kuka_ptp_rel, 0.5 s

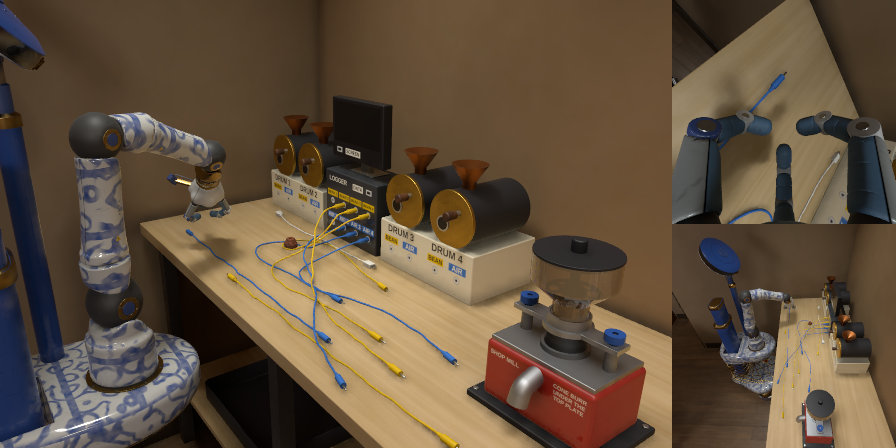R joints -16 -3 10 118 43 48 -20, 383 302 81, 12 62 -77, 91 24 34, 30, tips 0 -23 133, 20 12 132, -19 11 132. Torso joints 277. Base. Camera -171 -1165 599, 52 78 -34, 83 -56 -1

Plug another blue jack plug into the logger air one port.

PTP_REL {A1 -2.38, A2 5.86, A3 2.30, A4 -0.52, A5 0.80, A6 -1.06, A7 -6.07}
GRIP(29.6)
